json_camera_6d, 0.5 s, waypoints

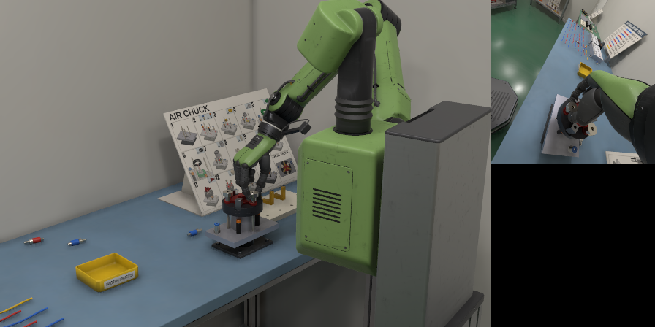R 19 69 1739, 1 95 31, -84 18 -52, 8, tips 9 31 124, 21 64 126, 7 45 69, -10 42 61. Base. Camera 778, 0 -95 -32
{"arm": {"position": [0.019, 0.069, 1.739], "rotation": [0.549, 0.257, -0.796, -0.836, 0.183, -0.517], "gripper": 0.008, "thumb": [0.009, 0.031, 0.124], "index": [0.021, 0.064, 0.126], "middle": [0.007, 0.045, 0.069], "ring": [-0.010, 0.042, 0.061]}, "base": [0.000, 0.000, 0.000]}

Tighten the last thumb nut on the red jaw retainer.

{"arm": {"position": [0.019, 0.070, 1.740], "rotation": [0.548, 0.256, -0.796, -0.836, 0.183, -0.517], "gripper": 0.016, "thumb": [0.014, 0.025, 0.124], "index": [0.016, 0.069, 0.125], "middle": [0.007, 0.045, 0.069], "ring": [-0.010, 0.042, 0.061]}, "base": [0.000, 0.000, 0.000]}
